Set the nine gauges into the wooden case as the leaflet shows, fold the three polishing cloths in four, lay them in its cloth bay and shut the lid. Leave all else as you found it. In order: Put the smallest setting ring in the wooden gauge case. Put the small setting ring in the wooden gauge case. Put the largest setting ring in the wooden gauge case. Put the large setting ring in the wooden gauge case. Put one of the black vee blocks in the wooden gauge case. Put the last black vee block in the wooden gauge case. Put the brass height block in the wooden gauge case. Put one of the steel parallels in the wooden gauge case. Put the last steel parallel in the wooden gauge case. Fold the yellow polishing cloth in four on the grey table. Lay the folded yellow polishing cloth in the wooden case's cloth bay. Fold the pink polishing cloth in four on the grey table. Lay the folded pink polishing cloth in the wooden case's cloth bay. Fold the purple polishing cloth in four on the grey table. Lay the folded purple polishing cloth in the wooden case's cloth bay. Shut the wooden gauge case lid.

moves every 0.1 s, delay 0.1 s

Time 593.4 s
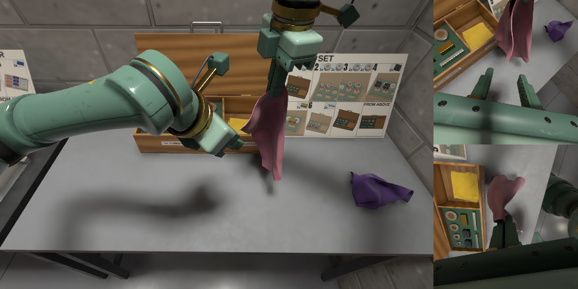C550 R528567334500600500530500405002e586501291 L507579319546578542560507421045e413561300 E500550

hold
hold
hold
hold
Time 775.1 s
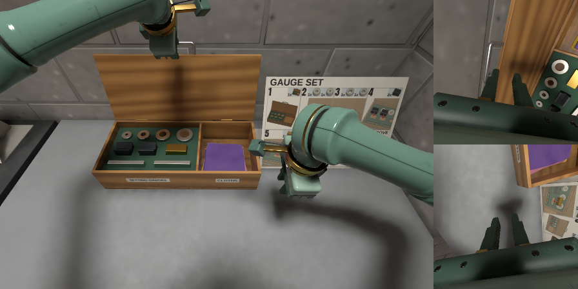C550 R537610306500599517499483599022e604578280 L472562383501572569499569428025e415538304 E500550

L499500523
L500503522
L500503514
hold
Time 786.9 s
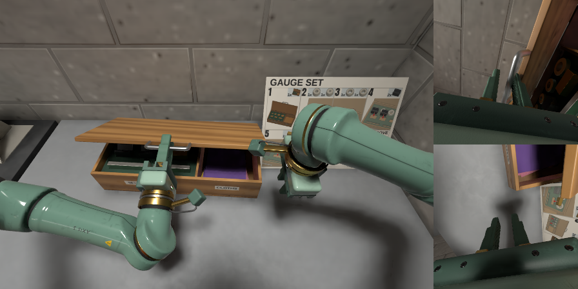C550 R537610306500599517499483599022e604578280 L471593330504485599500599515022e400579285 E500550

L500507499495501500500
L500507497495500500500
L500508496495500500500
L500508496494500500500
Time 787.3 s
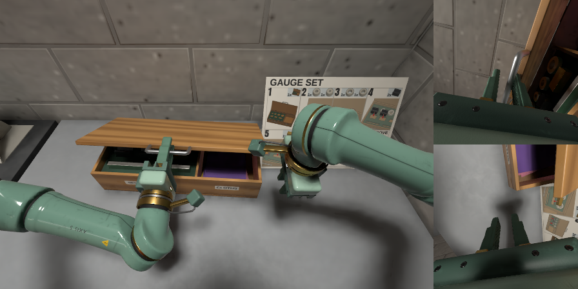C550 R537610306500599517499483599022e604578280 L471597329505492600500600508022e399580284 E500550

L500508496494500500500
L500510495493500500500
L500512494492500500500
L500513493492500500500
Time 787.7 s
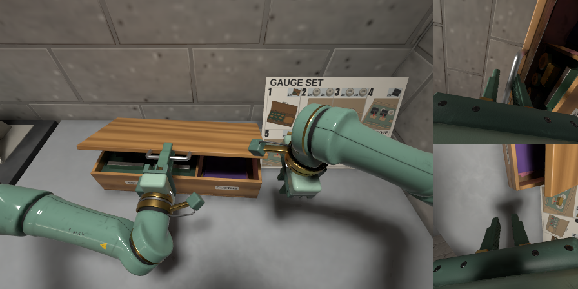C550 R537610306500599517499483599022e604578280 L471601328504501600499600499022e399581283 E500550

L500513494493500500500e499500499
L499513494493500500500
L499511494493500500500
L500507495495500500500
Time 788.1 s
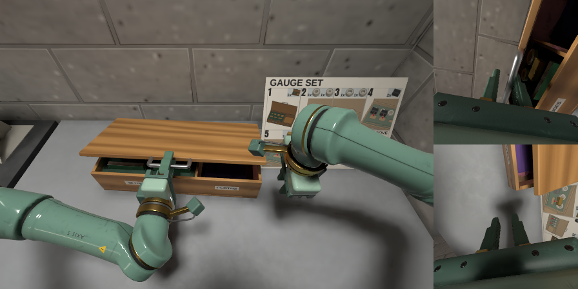C550 R537610306500599517500483599022e604578280 L470607326504511599499599489022e399582282 E500550

L500502497
hold
hold
L500506496
L500514493
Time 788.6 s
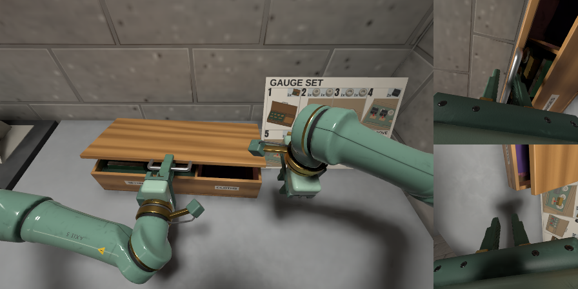C550 R537610306500599517499483599022e604578280 L470608325504513599499599487022e399583281 E500550

L499518492
L499519492
L499517493
L500515494e504505499
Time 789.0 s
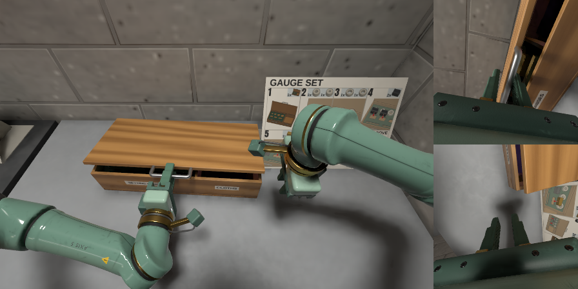C550 R537610306500599517499483599022e604578280 L470616322504513599499599487022e400587279 E500550

L500514495
L500513496
L500511497
L500508498
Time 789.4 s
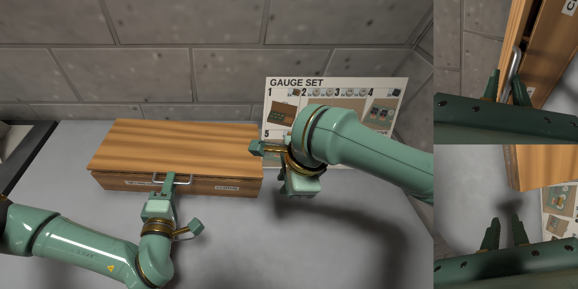C550 R537610306500599517499483599022e604578280 L470622321504512599499599488022e401588278 E500550

L500506498
L500506498
L500506499
L500506499
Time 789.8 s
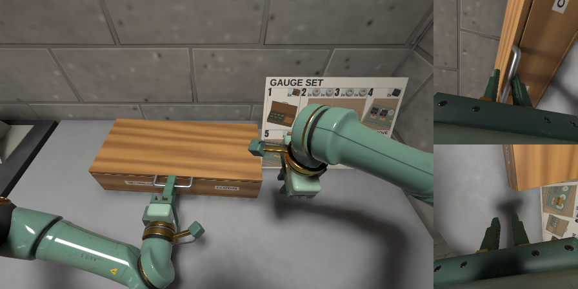C550 R537610306500599517499483599022e604578280 L470625320504512599499599488022e402590277 E500550

hold
hold
hold
L499499491
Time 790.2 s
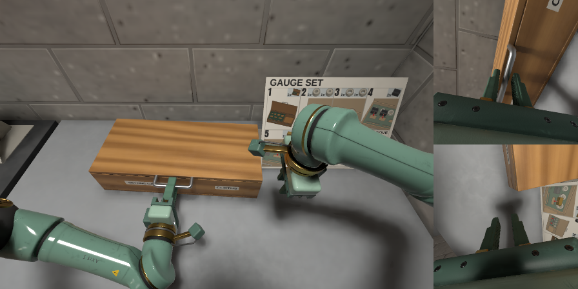C550 R537610306500599517499483599022e604578280 L470626320504513599499599487022e402590277 E500550

L499498483
L499497479
R500499499500500500540 L499495480499500500540e498505493
R500496497500500500540 L497488486495499500540e494498497
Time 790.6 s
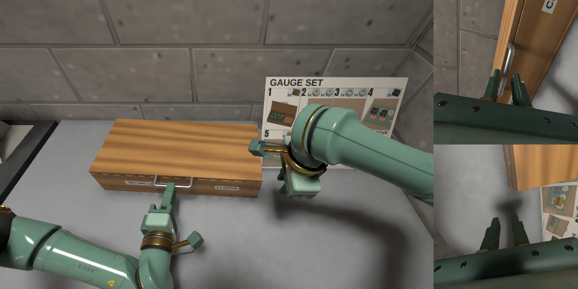C550 R537610306500599517499483599023e604578280 L470625314505513599499599487023e401592274 E500550

R500492495500500500540 L496480494490499501540
R500490494500500500540 L496475498487498501540
R500491494500500500539 L497475497488498500540
R500491494 L498483497492499500540
